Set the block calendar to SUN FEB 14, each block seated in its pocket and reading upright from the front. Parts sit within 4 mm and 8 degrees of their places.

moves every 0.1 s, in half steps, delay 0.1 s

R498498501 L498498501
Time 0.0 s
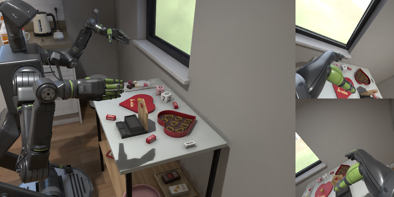C528 R463593449533537587594485471096t515488623i521606624m504606625r487607622l472604602e403652402 L459590592550545426417500444096t515512623i521394624m504394625r487393622l472396602e372631624

B501497496
B503488487
B505475475
B508464464
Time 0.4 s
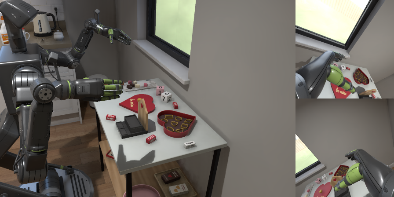C528 R463592442536537585593485467096t515488623i521606624m504606625r487607622l472604602e402652396 L465590585547545424415500447096t515512623i521394624m504394625r487393622l472396602e380631619

B510455454
B511448447
B511443442
B511442441
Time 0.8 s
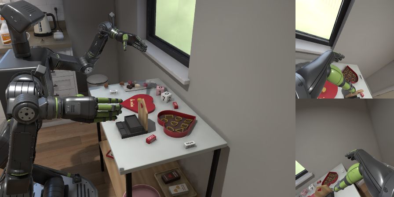C528 R466593410547537580588486455096t515488623i521606624m504606625r487607622l472604602e399652378 L487590551536546419409500459096t515512623i521394624m504394625r487393622l472396602e402631602

B510444443
B510448447
B509454453
B507463462
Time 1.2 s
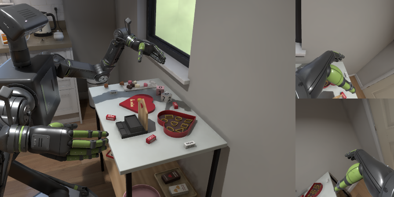C528 R460593367561537570578486439096t515488623i521606624m504606625r487607622l472604602e387652346 L508590502521546414403500477096t515512623i521394624m504394625r487393622l472396602e437631564

B505475474
B503487486
hold
hold
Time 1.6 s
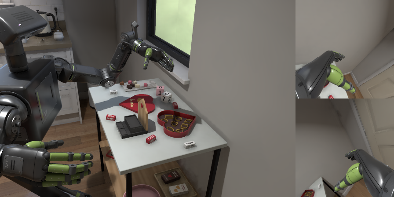C528 R457593356565537566575485435096t515488623i521606624m504606625r487607622l472604602e383652338 L511590488516546413402500482096t515512623i521394624m504394625r487393622l472396602e444631554

hold
hold
hold
hold
